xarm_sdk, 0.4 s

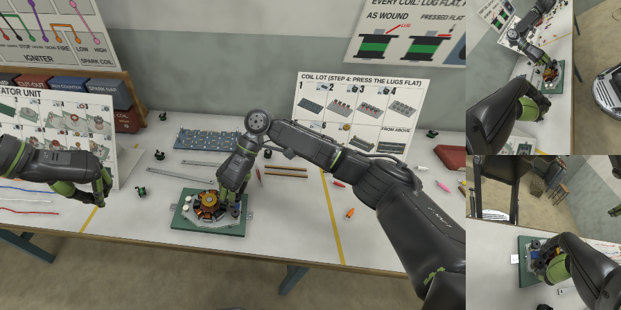R 431 -49 866, 0 1 -100, -70 72 0, 28, tips 15 25 124, 23 68 125, 6 69 125, -10 40 66, -21 39 59. L 360 248 1005, -1 0 -100, -35 93 0, 0, tips 16 -46 123, 24 -50 126, 6 -47 124, -10 -42 58, -22 -41 53. Base. Head -6 46. Camera 104 -5 1377, 69 -7 -72, -10 -100 0
right.set_servo_cartesian([430.9, -48.8, 866.2, 179.7, 0.4, -135.7])
right.set_gripper_position(247)
right.move_thumb(15.4, 25.2, 124.4)
right.move_index(23.4, 67.6, 125.5)
right.move_middle(6.1, 68.7, 125.0)
right.move_ring(-10.0, 40.3, 65.7)
right.move_little(-21.2, 39.1, 59.2)
left.set_servo_cartesian([360.2, 247.9, 1005.1, 179.8, -0.3, -159.2])
left.set_gripper_position(0)
left.move_thumb(15.6, -46.2, 122.7)
left.move_index(23.7, -50.3, 125.7)
left.move_middle(6.1, -47.3, 124.2)
left.move_ring(-9.7, -42.1, 57.6)
left.move_little(-21.8, -41.0, 52.7)
base.move(0.0, 0.0, 0.0)
head.move(-5.7, 45.8)

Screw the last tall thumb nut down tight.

right.set_servo_cartesian([431.2, -49.7, 864.7, 180.0, 0.6, -147.5])
right.set_gripper_position(192)
right.move_thumb(15.4, 24.7, 124.5)
right.move_index(23.4, 59.6, 125.5)
right.move_middle(6.1, 62.2, 125.0)
right.move_ring(-10.1, 40.6, 65.8)
right.move_little(-20.9, 39.3, 59.1)
left.set_servo_cartesian([359.5, 246.9, 1005.6, 179.8, -0.3, -159.2])
left.move_thumb(16.5, -52.1, 120.6)
left.move_index(22.5, -45.6, 123.4)
left.move_middle(6.0, -45.4, 123.0)
left.move_ring(-9.8, -42.2, 57.3)
left.move_little(-21.5, -41.0, 52.8)
head.move(-5.7, 45.9)
